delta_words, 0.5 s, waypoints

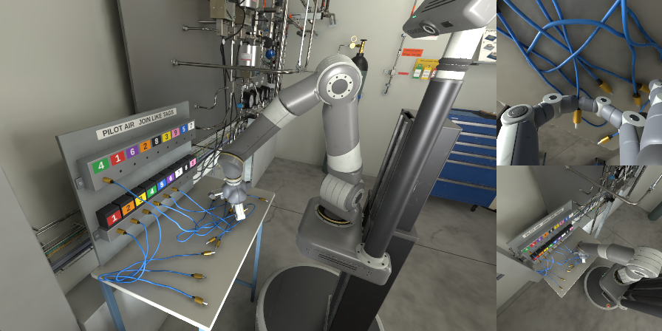R -13 596 744, 8 98 17, -35 -13 93, 0, tips 0 -13 157, 30 113 167, 0 8 160, -30 111 167. Camera 1353, 3 45 89, 100 -6 0

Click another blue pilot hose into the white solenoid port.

R up 6 tipaway 0t500507496i500489506m500489493r500490506
